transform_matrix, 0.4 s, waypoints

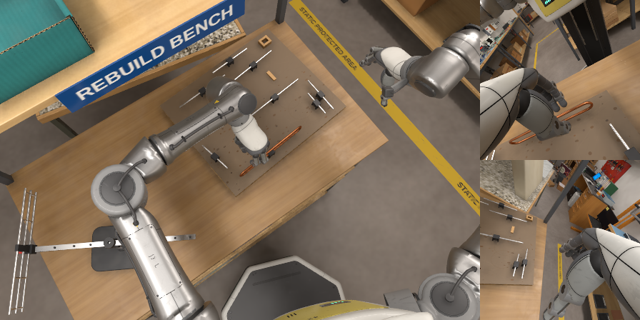R 632 -298 275, 0 0 -100, 100 0 0, 104, tips 9 -10 133, 25 112 135, 7 113 135, -11 113 131. L 566 48 109, -1 0 -100, 85 53 -1, 25, tips 15 -30 135, 26 -71 135, 7 -71 136, -11 -44 71. Base. Camera 252 154 1098, 29 -7 -95, -23 -97 0
right matrix: 0.000 1.000 -0.002 0.632 1.000 0.000 -0.001 -0.298 -0.001 -0.002 -1.000 0.275; gripper: 0.104; thumb: 0.009 -0.010 0.133; index: 0.025 0.112 0.135; middle: 0.007 0.113 0.135; ring: -0.011 0.113 0.131
left matrix: -0.533 0.846 -0.015 0.566 0.846 0.533 0.002 0.048 0.009 -0.011 -1.000 0.109; gripper: 0.025; thumb: 0.015 -0.030 0.135; index: 0.026 -0.071 0.135; middle: 0.007 -0.071 0.136; ring: -0.011 -0.044 0.071
base: 0.000 0.000 0.000

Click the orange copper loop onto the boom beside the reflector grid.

right matrix: 0.000 1.000 -0.002 0.632 1.000 0.000 -0.001 -0.299 -0.001 -0.002 -1.000 0.275
left matrix: -0.450 0.893 -0.005 0.582 0.893 0.450 0.006 -0.028 0.007 -0.002 -1.000 0.090; middle: 0.007 -0.072 0.135
